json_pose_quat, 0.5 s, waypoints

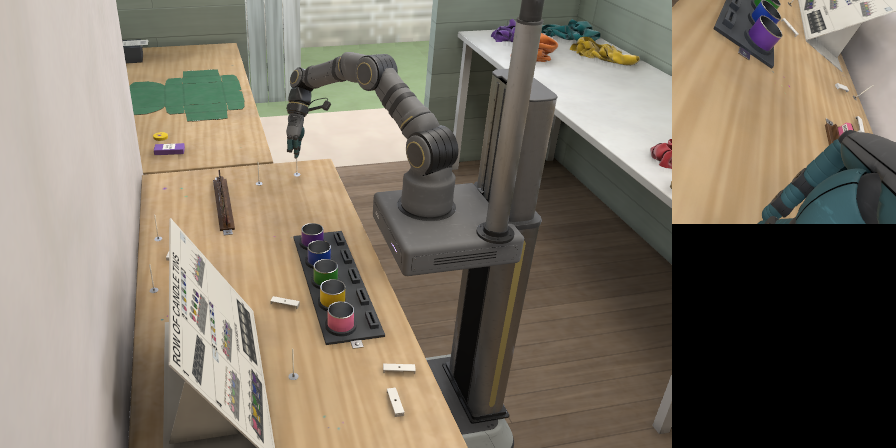R 337 -369 87, 0 0 -100, 50 87 0, 0, tips 13 31 105, 14 43 105, 5 37 61. Base. Camera 619 1413 971, -19 -83 -53, -98 21 1
{"arm": {"position": [0.337, -0.369, 0.087], "rotation": [0.000, -0.258, -0.966, 0.002], "gripper": 0.000, "thumb": [0.013, 0.031, 0.105], "index": [0.014, 0.043, 0.105], "middle": [0.005, 0.037, 0.061]}, "base": [0.000, 0.000, 0.000]}

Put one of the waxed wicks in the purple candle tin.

{"arm": {"position": [0.341, -0.290, 0.146], "rotation": [-0.001, -0.206, -0.979, -0.003], "thumb": [0.013, 0.033, 0.104], "index": [0.014, 0.045, 0.105], "middle": [0.005, 0.037, 0.060]}}
